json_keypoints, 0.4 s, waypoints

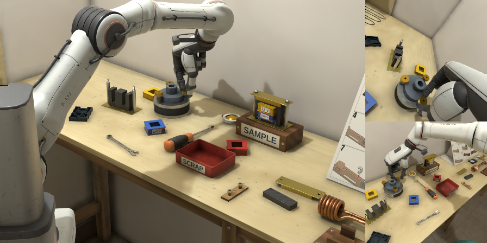R 644 -422 86, 1 -1 -100, 93 36 1, 9, tips 22 45 177, 22 87 178, 10 64 89, -14 60 80, -31 60 72. Base. Camera -1066 -263 799, 90 -8 -43, -8 -100 1
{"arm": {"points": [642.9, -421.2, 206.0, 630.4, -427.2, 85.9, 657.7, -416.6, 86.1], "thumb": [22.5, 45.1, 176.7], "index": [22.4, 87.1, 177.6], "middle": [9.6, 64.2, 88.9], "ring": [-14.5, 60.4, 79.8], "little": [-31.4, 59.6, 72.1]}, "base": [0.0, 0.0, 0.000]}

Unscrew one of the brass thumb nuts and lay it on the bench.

{"arm": {"points": [643.2, -421.5, 208.1, 627.9, -420.5, 88.0, 661.1, -423.5, 88.3], "thumb": [23.0, 42.1, 176.7], "index": [22.4, 90.9, 177.5], "middle": [9.5, 64.2, 88.8], "ring": [-14.7, 60.1, 80.3], "little": [-30.9, 59.5, 71.9]}, "base": [0.0, 0.0, 0.001]}
